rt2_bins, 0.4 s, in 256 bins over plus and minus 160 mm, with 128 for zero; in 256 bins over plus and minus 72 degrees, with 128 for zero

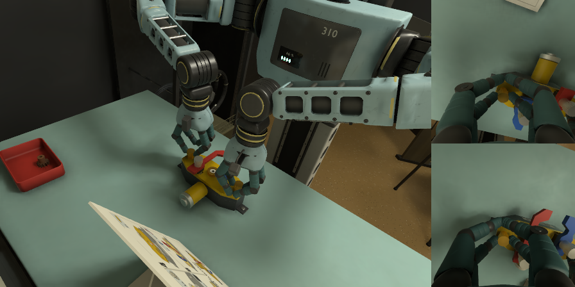R 380 -123 74, -8 -2 -100, -28 96 0, 0, tips 19 -7 127, 19 3 126, -19 15 130, -19 -14 130. L 417 43 75, 8 3 -100, 28 -96 0, 0, tips 19 10 128, 19 -6 125, -19 -16 130, -19 16 130. Base. Camera 796 229 524, -65 -45 -62, -64 76 12

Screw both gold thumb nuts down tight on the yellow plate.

0 128 130 128 128 128 116 236 128 111 137 128 152 142 128 152 143 128 105 143 128 126 128 128 127 115 255 128 108 117 128 155 110 128 154 110 128 102 110 128 128 128
